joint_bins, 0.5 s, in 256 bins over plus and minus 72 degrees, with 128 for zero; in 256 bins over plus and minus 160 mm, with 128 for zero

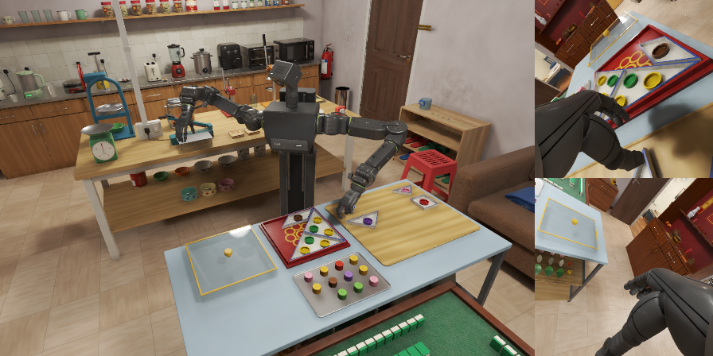R joints 53 117 -29 117 109 -69 13, 359 -440 333, 0 0 -100, 100 0 0, 81, tips 13 -10 103, 18 89 104, 3 90 105, -11 90 102, -24 88 86. L joints 102 83 -119 114 91 -38 -12, 457 322 63, 0 2 -100, -77 63 1, 45, tips 13 -11 105, 20 -68 105, 6 -68 106, -9 -34 55, -18 -32 49. Torso joints 664. Base. Camera 1651 340 934, -83 -25 -50, -27 96 -4

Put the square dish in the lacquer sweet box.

128 128 128 128 128 128 128 255 128 128 128 128 128 128 128 128 128 128 128 128 128 128 128 126 162 136 125 142 117 99 141 128 128 128 128 128 128 128 128 128 128 128 128 128 127 129 128 128 128 128
